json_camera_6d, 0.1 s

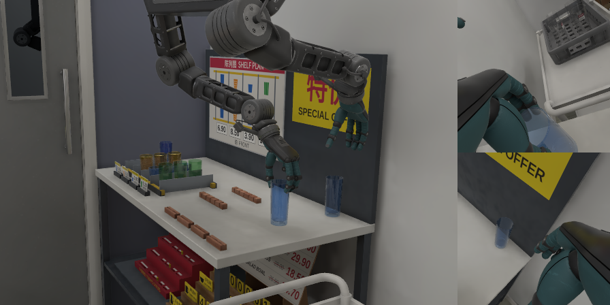R 293 -22 1342, -26 94 23, 65 -1 76, 96, tips 15 -12 123, 21 106 124, 4 106 125, -13 107 122. L 144 92 1412, -1 98 20, -71 -15 68, 45, tips 15 -14 124, 24 -74 125, 6 -74 125, -10 -41 58. Base. Camera 519, 1 -98 -20
{"right": {"position": [0.293, -0.022, 1.342], "rotation": [-0.714, -0.342, 0.611, 0.652, -0.007, 0.758], "gripper": 0.096, "thumb": [0.015, -0.012, 0.123], "index": [0.021, 0.106, 0.124], "middle": [0.004, 0.106, 0.125], "ring": [-0.013, 0.107, 0.122]}, "left": {"position": [0.144, 0.092, 1.412], "rotation": [-0.700, 0.134, -0.702, -0.714, -0.151, 0.684], "gripper": 0.045, "thumb": [0.015, -0.014, 0.124], "index": [0.024, -0.074, 0.125], "middle": [0.006, -0.074, 0.125], "ring": [-0.010, -0.041, 0.058]}, "base": [0.000, 0.000, 0.000]}

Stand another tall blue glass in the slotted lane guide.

{"right": {"position": [0.293, -0.022, 1.342], "rotation": [-0.714, -0.342, 0.611, 0.652, -0.008, 0.758], "gripper": 0.096, "thumb": [0.015, -0.012, 0.123], "index": [0.021, 0.106, 0.124], "middle": [0.004, 0.106, 0.125], "ring": [-0.013, 0.107, 0.122]}, "left": {"position": [0.144, 0.092, 1.412], "rotation": [-0.700, 0.133, -0.701, -0.714, -0.151, 0.684], "gripper": 0.030, "thumb": [0.016, -0.032, 0.122], "index": [0.023, -0.065, 0.123], "middle": [0.006, -0.064, 0.122], "ring": [-0.010, -0.042, 0.056]}, "base": [0.000, 0.000, 0.000]}
